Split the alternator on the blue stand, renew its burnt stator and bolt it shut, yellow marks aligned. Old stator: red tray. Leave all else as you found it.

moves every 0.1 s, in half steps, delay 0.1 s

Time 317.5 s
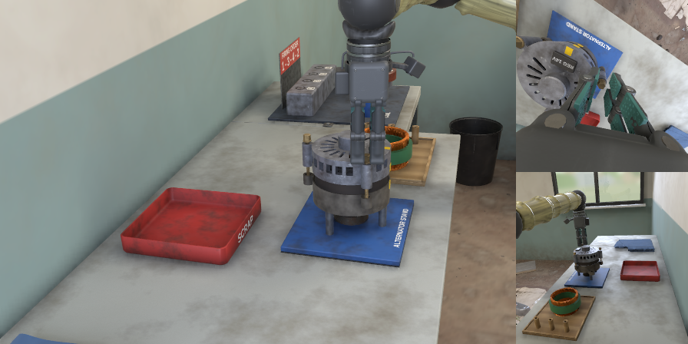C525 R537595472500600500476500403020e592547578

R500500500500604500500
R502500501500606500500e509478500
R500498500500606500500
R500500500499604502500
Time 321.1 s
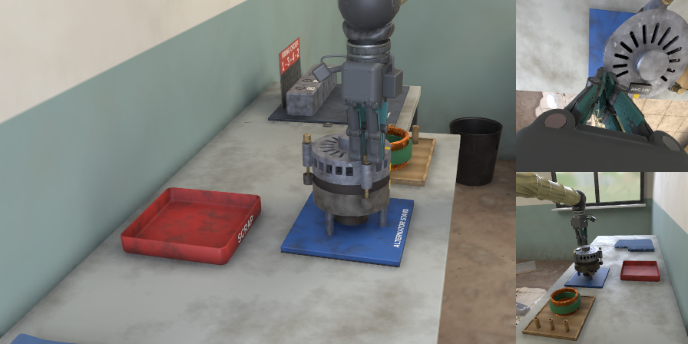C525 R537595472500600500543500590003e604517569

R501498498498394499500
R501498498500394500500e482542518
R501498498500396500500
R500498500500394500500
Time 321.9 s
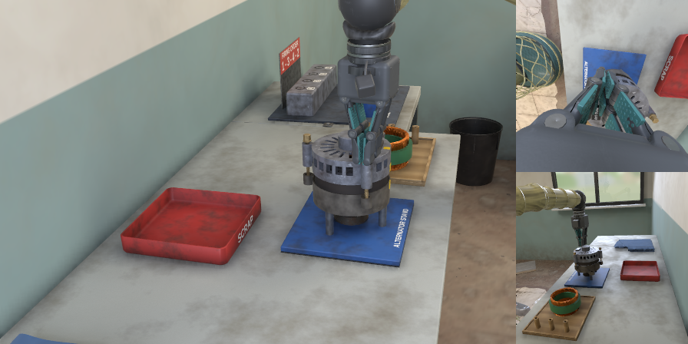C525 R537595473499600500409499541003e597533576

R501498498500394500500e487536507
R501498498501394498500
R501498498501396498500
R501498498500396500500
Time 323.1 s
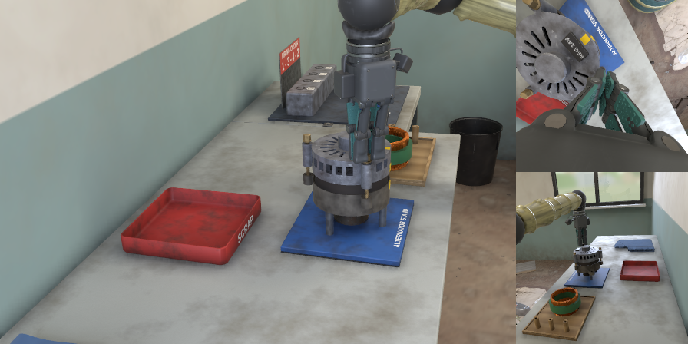C525 R537595473500600500536500407003e592550578

R501496498500466500500
hold
hold
R501496498500500500514
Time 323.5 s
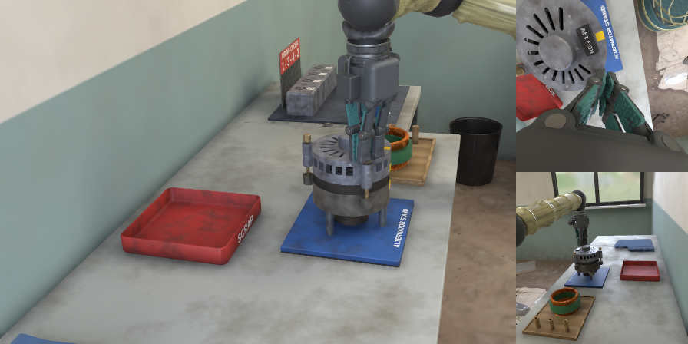C525 R537595473500600500555500417003e591552578

hold
hold
R500502500
R500502500500508500500
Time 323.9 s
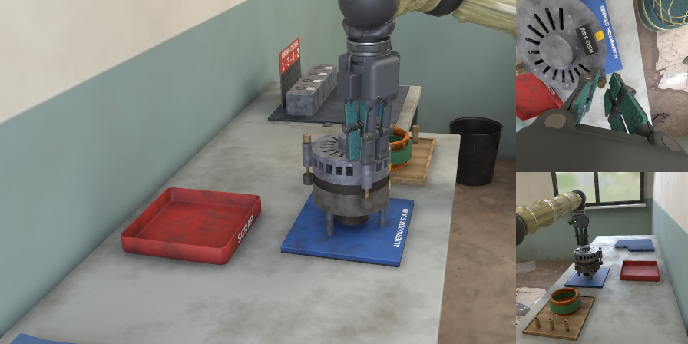C525 R537595472500600500555500417020e591551578

R500500500500544500500e500498500
R501500498500584500500
R500500500500602500500
R500500500500606500500
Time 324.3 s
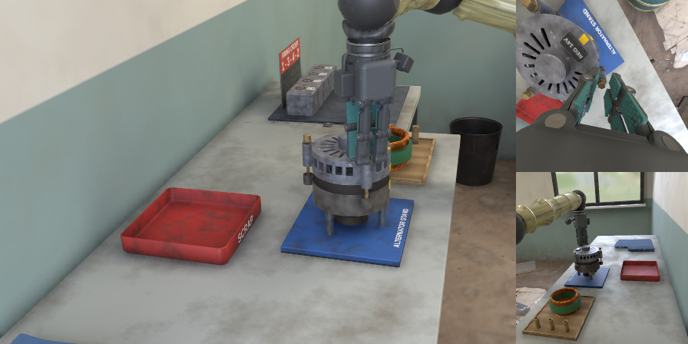C525 R537595472500600500516500401020e591550578

R500498500500606500500e507480499
R501500498500604500500
R500500500500606500500
R501498498500606500500
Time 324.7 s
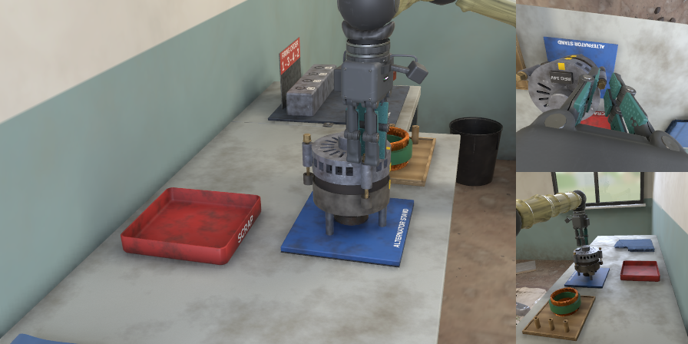C525 R537595472500600500441500419020e593545578

R502498501500606500500
R500498500499606502500e510476498
R500498500499604502500
R500500500500604500500
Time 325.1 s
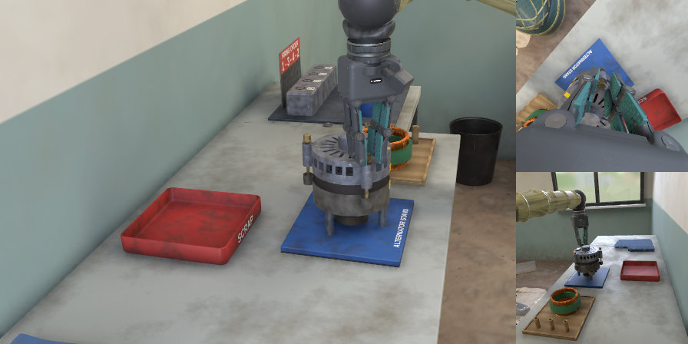C525 R537595472500600500401500487020e595539577

R501500498500604500500
R500498500500606500500
R500498500500606500500e512472495
R500500500500604500500
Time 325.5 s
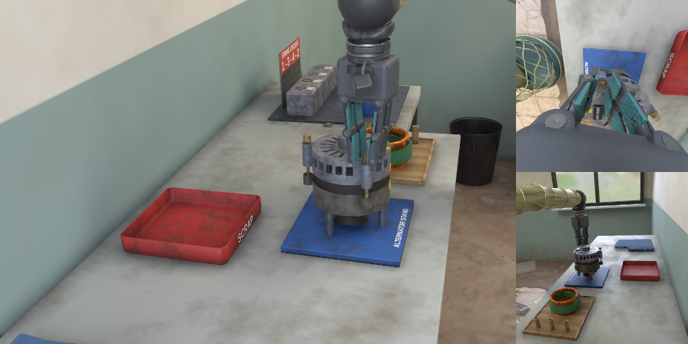C525 R537595473500600500421500561020e598532575

R501500498499606502500
R501498498499606502500
R502498501500604500500
R500500500500606500500e513470489
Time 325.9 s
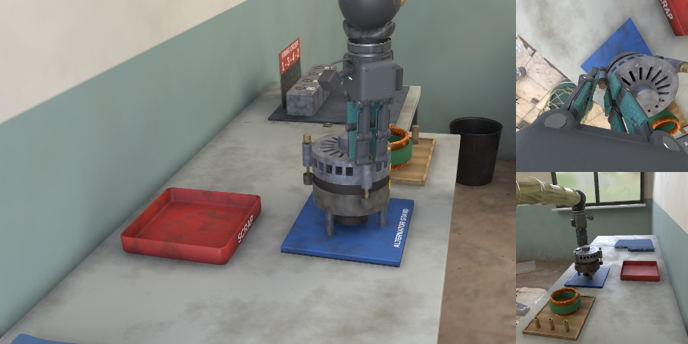C525 R537595472500600500488500599020e600525573

R500500500500606500500
R500500500500606500500
R501498498500604500500
R501498498500606500500
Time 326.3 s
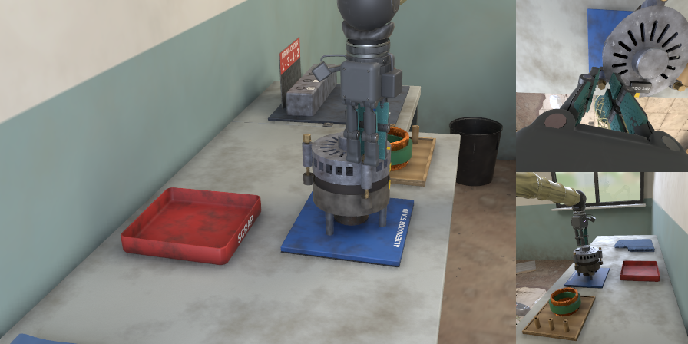C525 R537595473500600500563500578020e604518570

R500500500500608500500
R500500500500590500500
R500498500500566500500
R500498500502538501500
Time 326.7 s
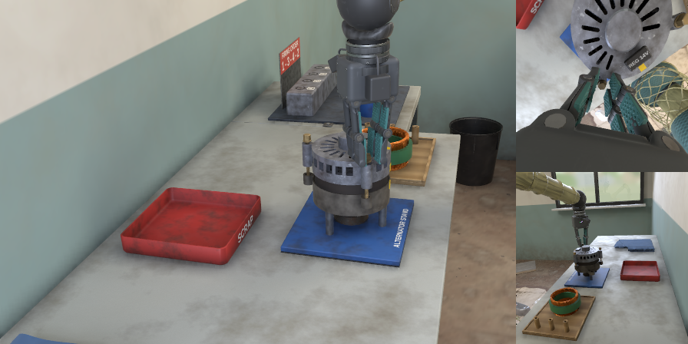C525 R537595472500600500599500517020e608509565

hold
hold
R500500500500500500480
hold
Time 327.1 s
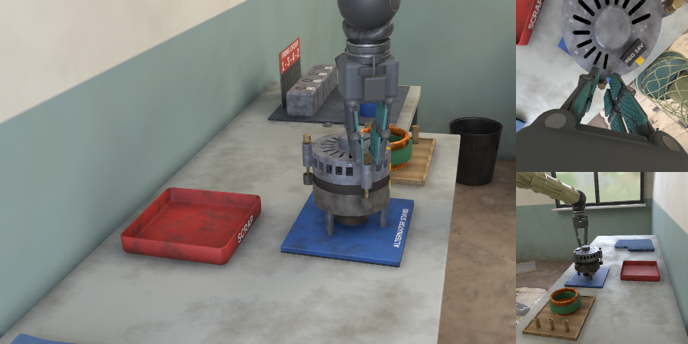C525 R537595473500600500600500506020e609506563

hold
hold
R500500500500494500500
R500498500500458500500e490524519
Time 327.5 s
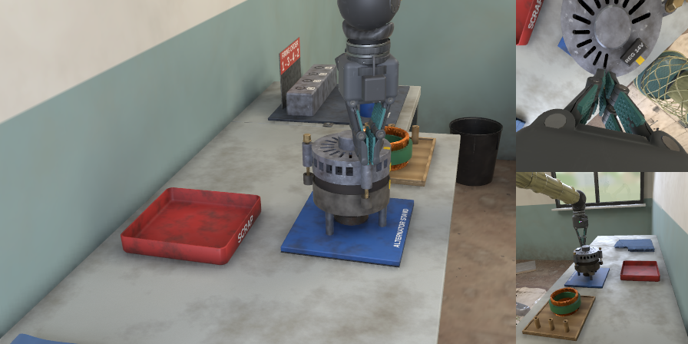C525 R537595472500600500600500506003e609506563

R500498500500414500500
R500498500498394499500
R500498500498390499500
R500498500500392500500
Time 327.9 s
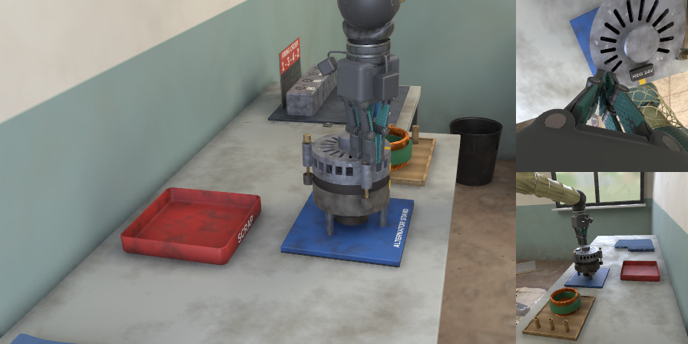C525 R537595472500600500577500564003e606513567

R501498498500394500500
R501498498500394500500
R501498498500394500500
R500498500500394500500e484542518
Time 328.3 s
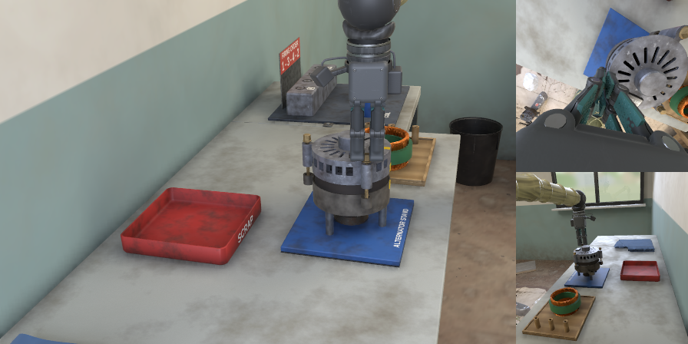C525 R537595472500600500507500600003e602521572

R500498500498394499500
R500496500498394499500
R501496498500396500500
R501496498502394501500
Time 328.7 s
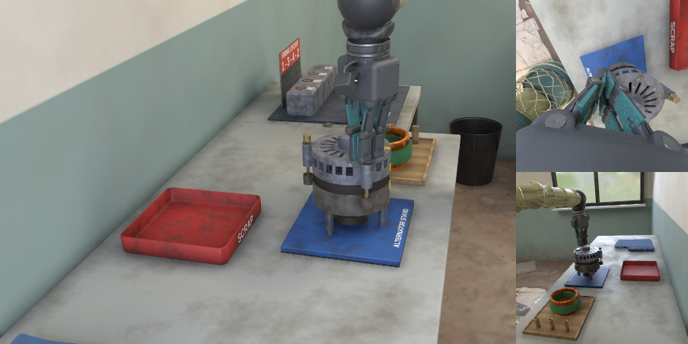C525 R537595473500600500433500575003e599530575

R501496498500394500500
R501496498500394500500
R501496498500394500500e487534507
R501496498500396500500
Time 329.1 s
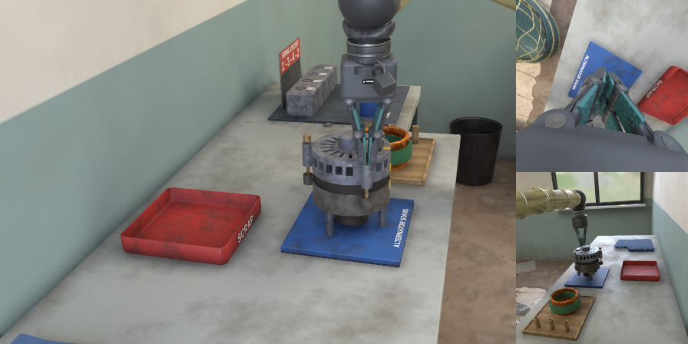C525 R537595473500600500400500504003e596536577

R501496498500396500500
R501496498500394500500
R501496498500394500500
R501496498500396500500e490528502
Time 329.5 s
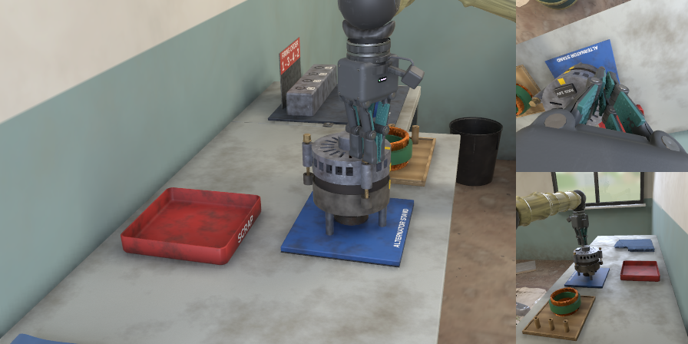C525 R537595473500600500427500432003e594542578

R501496498500402500500
R501496498500416500500
R501494498500452500500
hold
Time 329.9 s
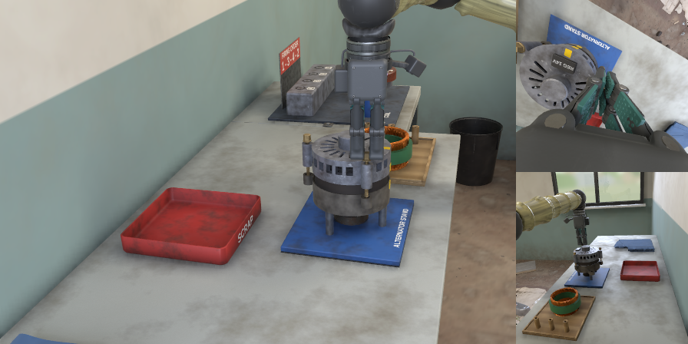C525 R537594473500600500485500401003e592548578

R500500500
R500498500
hold
hold
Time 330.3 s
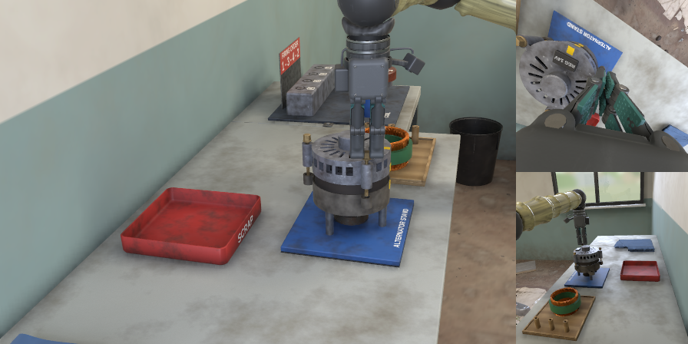C525 R537594473500600500487500401003e592548578

hold
R501502498
R501506498
hold
R500500500500498500522
hold
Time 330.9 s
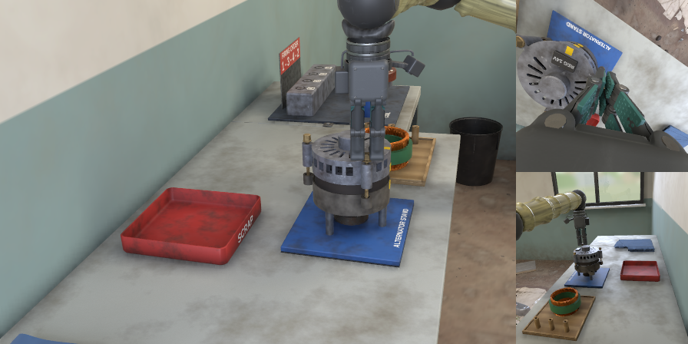C525 R537595473500600500487500401003e592548578

hold
hold
R500498500
R501484498500502500500
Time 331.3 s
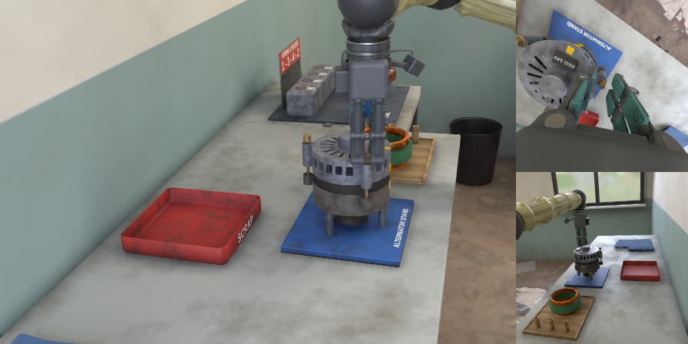C525 R537595473500600500488500401028e592548578

R502468501500506500500
R504468505500524500500
R506478510500546500500
R507490517500570500500e515484515
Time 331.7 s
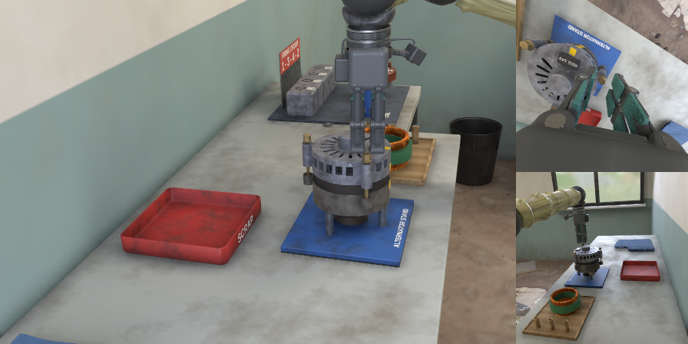C525 R537590473500600500479500402028e593545578

R507496522500588500500e516486517
R508498524500596500500
R508500524500598500500
R509500523500598500500
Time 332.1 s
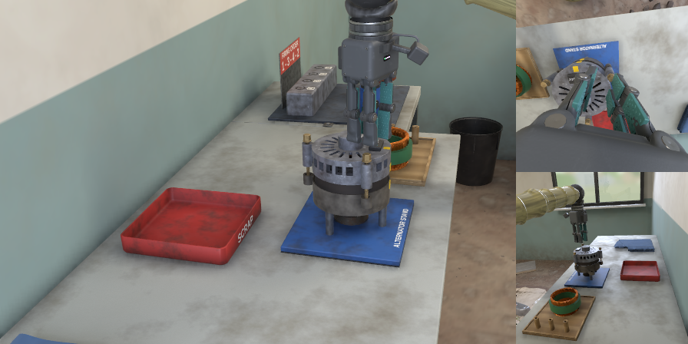C525 R538588477500600500433500426028e597541582

R510500523500598500500
R509498525500598500500e522480518
R508498524500598500500
R509500523500598500500
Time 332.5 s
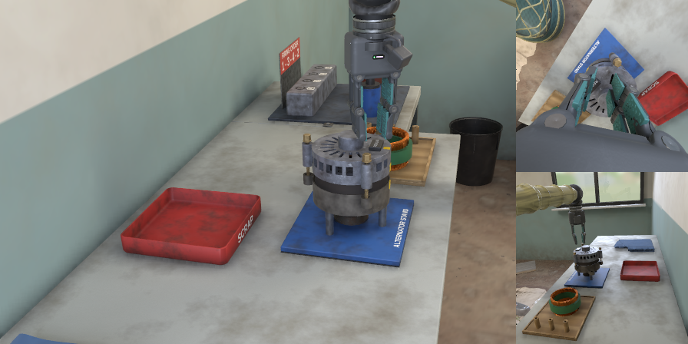C525 R540588483500600500400500500028e602536586

R510500523500598500500
R509498525500600500500
R508500524500600500500e524480515
R509500523500598500500
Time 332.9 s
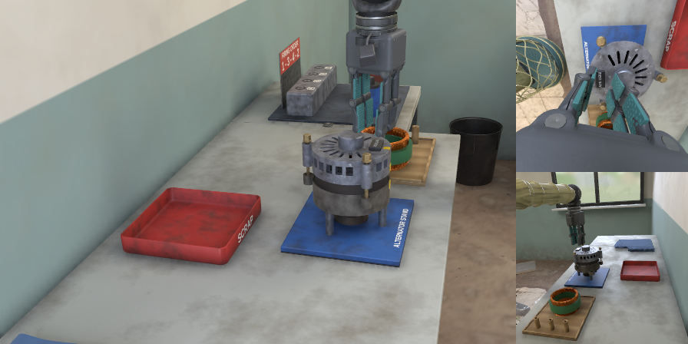C525 R542588488500600500421500561028e607530589

R509500523500598500500
R510498523500598500500
R509498523500598500500
R508500524500598500500e524478510
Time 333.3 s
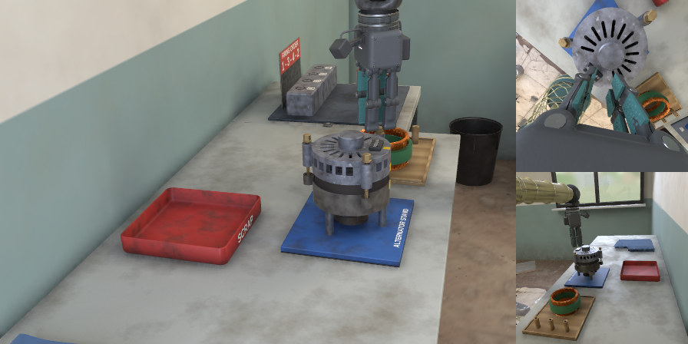C525 R544589494500600500493500600028e613525591

R509500525500598500500e524480510
R509500523500598500500
R509498523500598500500
R509498523500592500500
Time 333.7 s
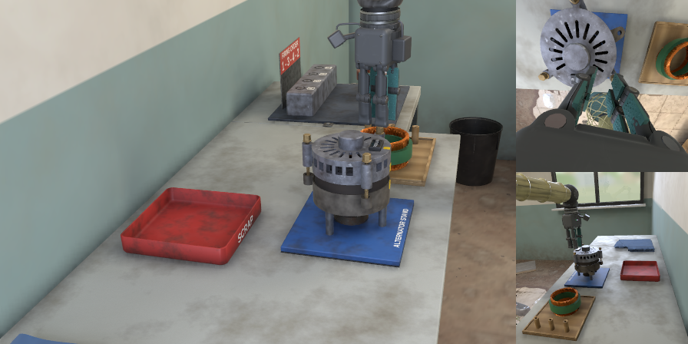C525 R546589499500600500562500578028e619519593

R508500520500584500500
R506500514500566500500e518482500
R504500509502544501500e511490501
R502500505502520501500
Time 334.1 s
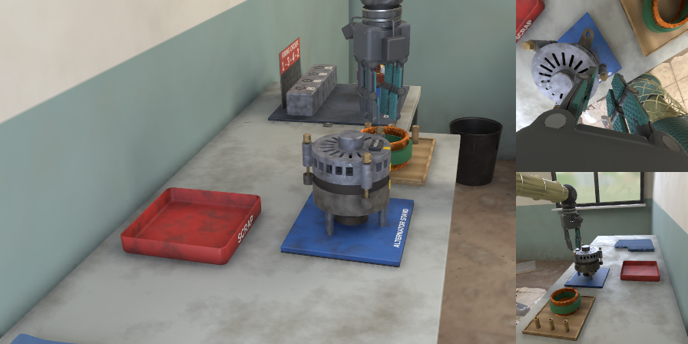C525 R547589503500600499596500528028e624514594

R502500501501506498500
hold
R498500499500500500500
R500502500
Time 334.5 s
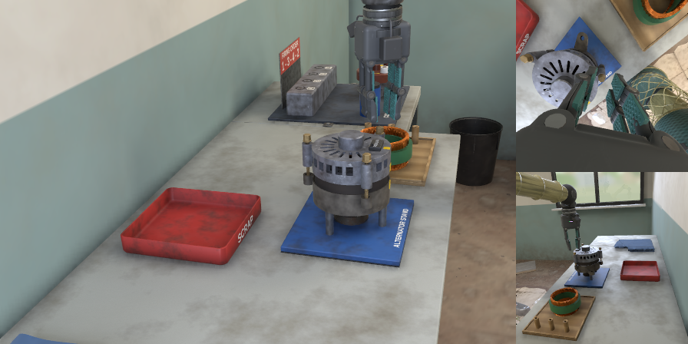C525 R548589504500600500598500518028e625513594

R500514500
R500526500
R498530499
R498528499500498500500
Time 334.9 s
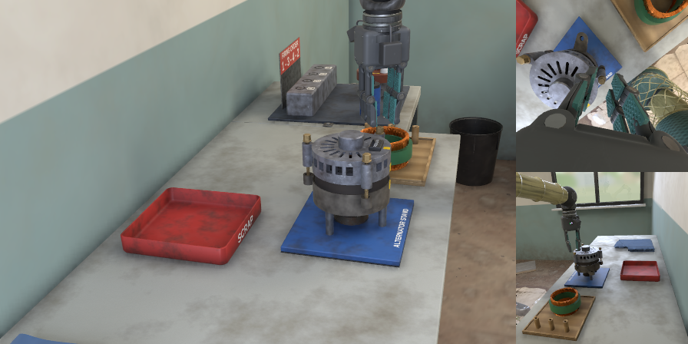C525 R548592504500600500598500518028e624514594

R501516498
hold
hold
R500498500500500500472
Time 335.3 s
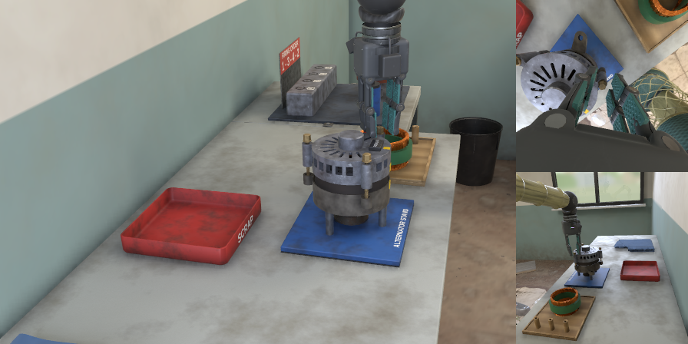C525 R547596504500600500598500519028e623515594

hold
hold
hold
hold
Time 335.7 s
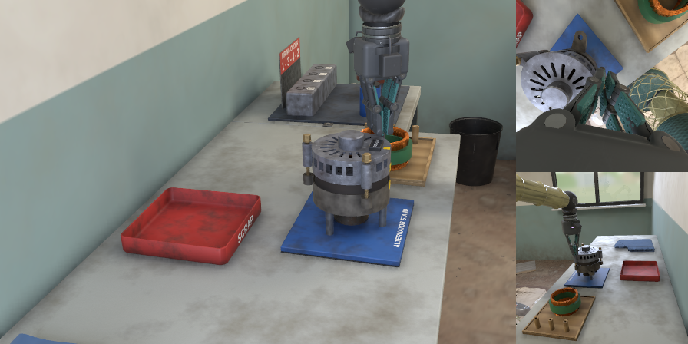C525 R548596504500600500598500519004e623515594

hold
R500500500500494500500
R500500500500456500500
R500500500500416500500
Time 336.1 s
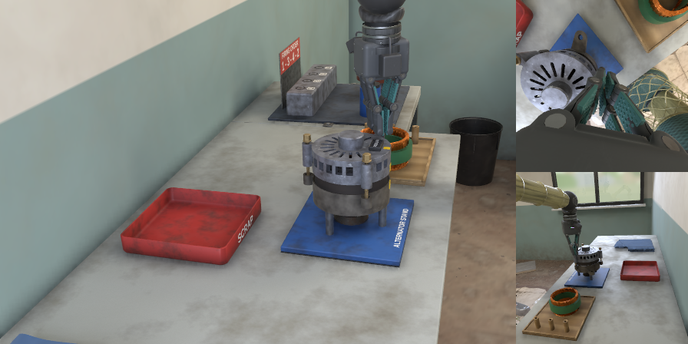C525 R548596504500600500598500521003e623515594

R500500500500398500500
R500500500500394500500e487540520
R500500500500394500500
R500498500500394500500
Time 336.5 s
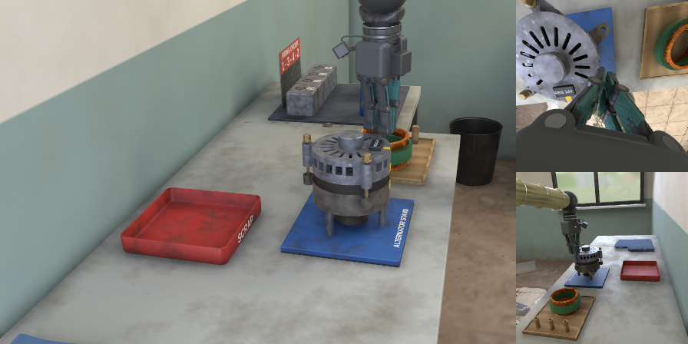C525 R548596504500600500561500579003e620522598

R500498500500394500500
R500498500500394500500
R500498500500396500500e489534512
R498498499500396500500
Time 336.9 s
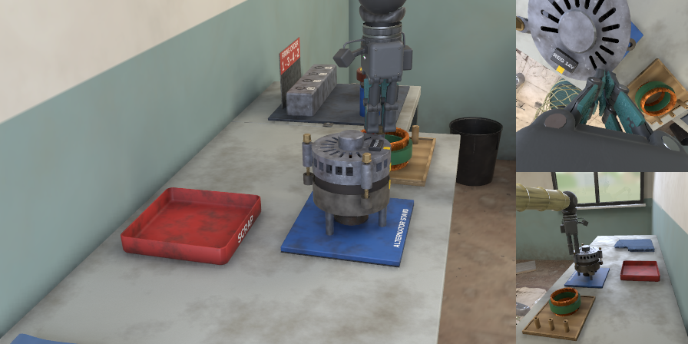C525 R548596504500600500486500599003e618529600

R498498499500394500500
R498498499500394500500
R500498500500396500500
R500498500500396500500e491528509
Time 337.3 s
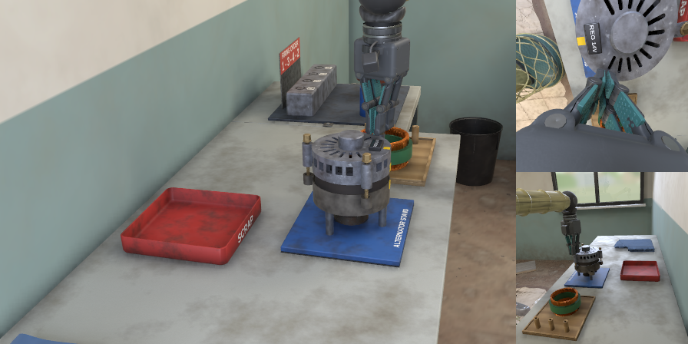C525 R548596504500600500419500559003e616535602

R498498499500394500500
R498498499500394500500
R498498499500394500500
R498498499500396500500e492522503
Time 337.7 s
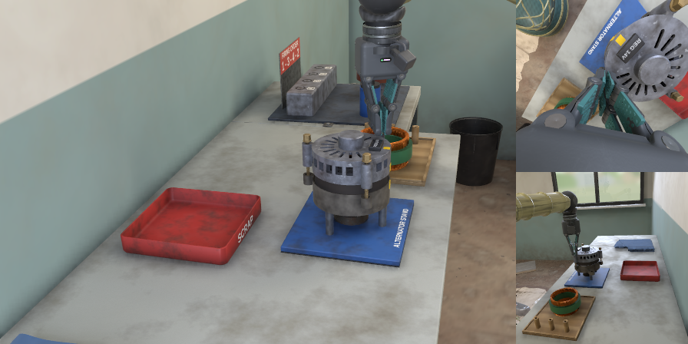C525 R548596504500600500401500483003e614541604

R498498499500396500500
R498498499500396500500
R498498499500394500500e492524503
R498498499500394500500
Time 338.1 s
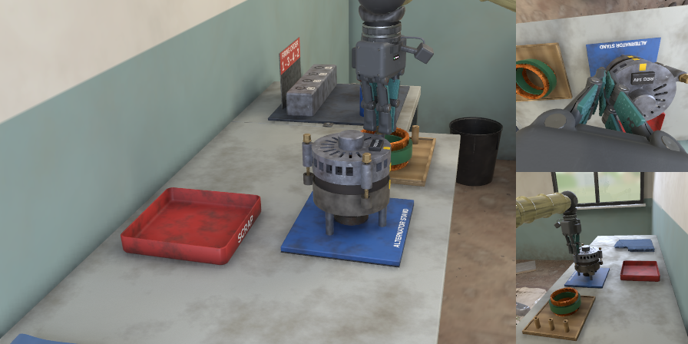C525 R548596504500600500442500418003e612545604

R498498499500394500500
R498498499499394502500
R498498499499398502500e494522503
R498498499500428500500
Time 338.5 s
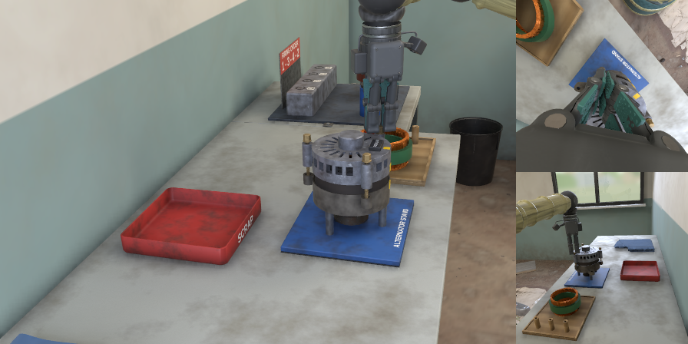C525 R548596504500600500519500402003e611550605

R498498499502466501500
hold
hold
R498498499500500500514
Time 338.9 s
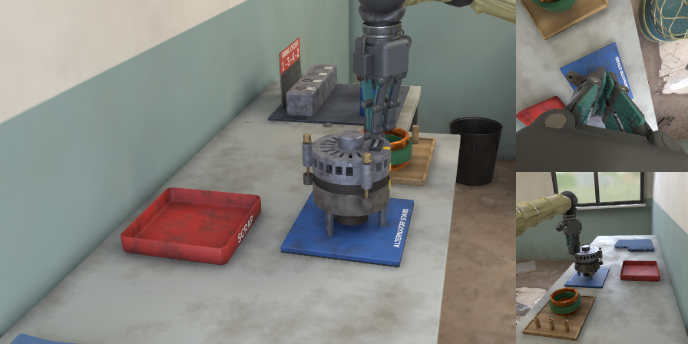C525 R548596504500600500551500414003e610552605

hold
hold
hold
R501500498499504502500
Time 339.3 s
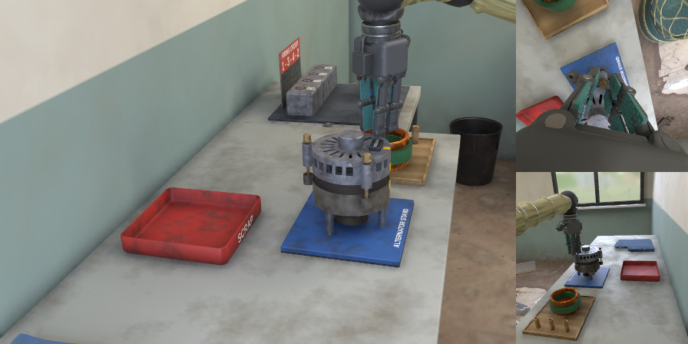C525 R547595504500600500551500414020e610552605

R501500498500538500500
R501500498500578500500
R501500498500600500500
R503498499500604500500e505484498
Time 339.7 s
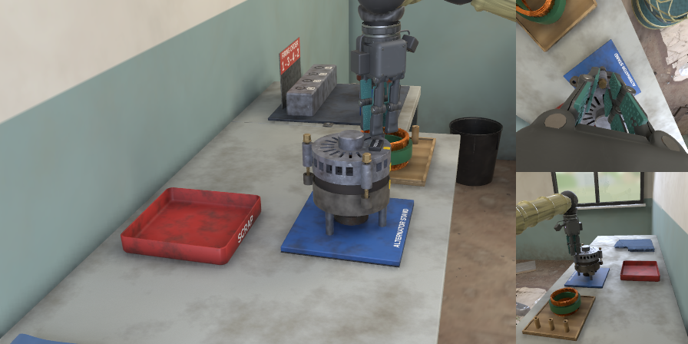C525 R547596504500600500524500403020e611550605

R503498499500606500500
R500500500500606500500
R500498500500606500500
R501498498500604500500e506480497
